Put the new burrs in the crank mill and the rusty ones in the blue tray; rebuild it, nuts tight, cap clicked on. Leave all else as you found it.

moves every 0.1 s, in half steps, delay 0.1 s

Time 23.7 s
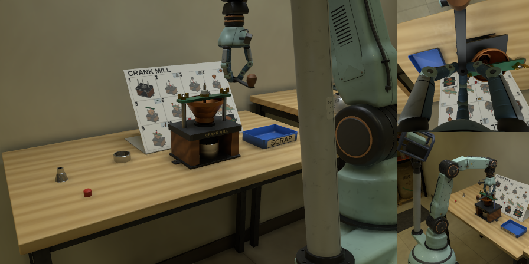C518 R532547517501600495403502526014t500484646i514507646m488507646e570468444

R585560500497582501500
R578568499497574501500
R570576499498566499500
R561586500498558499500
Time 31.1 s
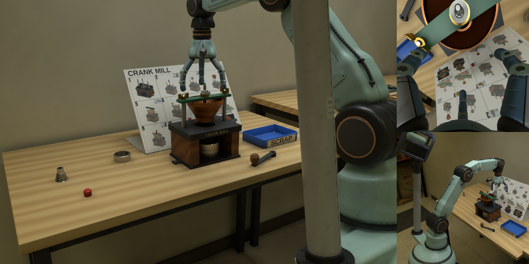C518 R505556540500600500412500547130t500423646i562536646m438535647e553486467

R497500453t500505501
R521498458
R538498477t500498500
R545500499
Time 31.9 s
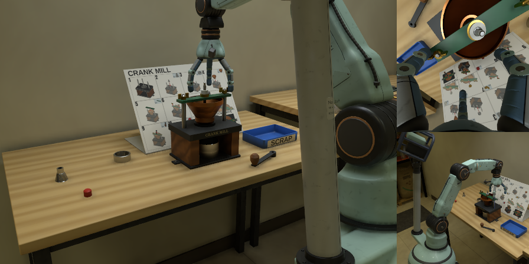C518 R512555536500600500412500548128t500426646i562536646m438536647e558480462

R464500524t500501500
R456500504
R460500480t500505501
R474498464t500506501
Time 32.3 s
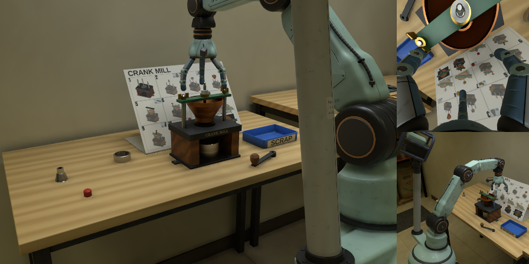C518 R505555540500600500412500547130t500423645i562536646m438536647e553486467

R495500454t500505501
R517500457
R536500474
R546500495
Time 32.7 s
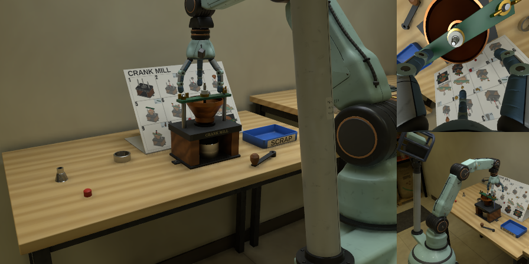C518 R505555531500600500412500547124t500432647i562536646m438536647e555481461

R540500518t500495499
R528498535
R506498544t500495499
R485500544
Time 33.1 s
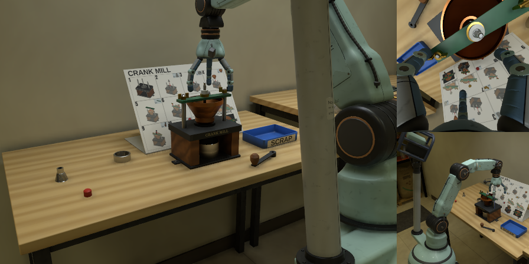C518 R512555535500600500412500548127t500427646i562536646m438536647e558480461

R465500528
R455500508t500502501
R462500483t500504501
R472500465t500506502
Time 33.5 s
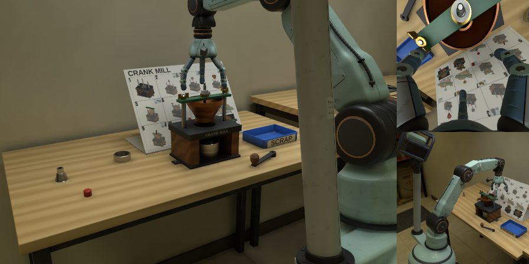C518 R505555540500600500412500548130t500423645i562536646m438536647e553486467

R490500454
R513500456
R535500472
R545500492
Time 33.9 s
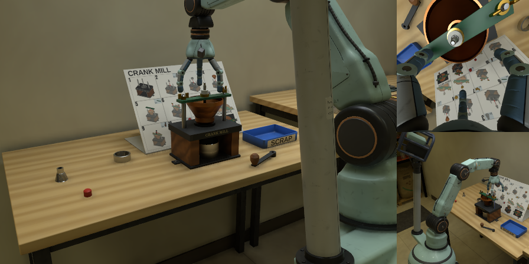C518 R505555531500600500412500547125t500431648i562536646m438536647e555481462

R542500514t500496499
R531500534t500495498
R507500542t500495498
R486500542t500497499
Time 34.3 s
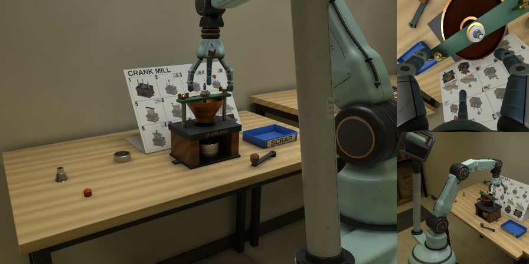C518 R512555535500600500412500548127t500427646i562536646m438536647e558479461

R470500526
R465498505t500501500
R478490501t500502501
R498482506t500502501
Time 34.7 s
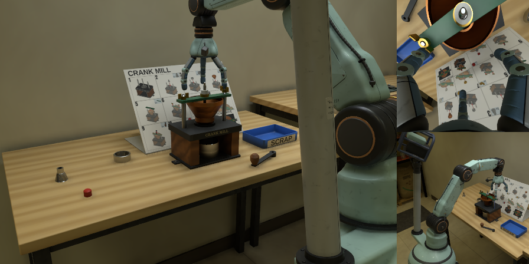C518 R506554539500600500412500548128t500426646i562536646m438536647e554485466

R504474506
R501466498
R489448488
R475436474
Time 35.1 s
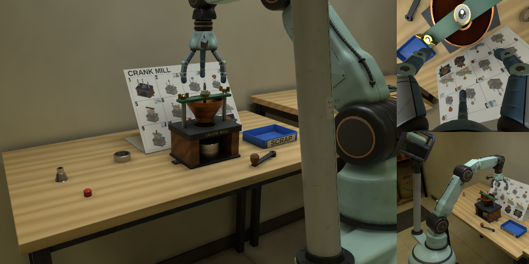C518 R506548540500600500412500548127t500428647i562536646m438536647e554485467

R450456453
R431488436
R422506427
R424512427
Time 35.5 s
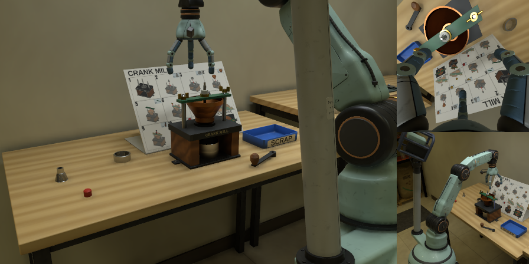C518 R494541528500600500412500548127t500428647i562536646m438536647e551484462

R430520432
R437526442
R462528464
R484528486
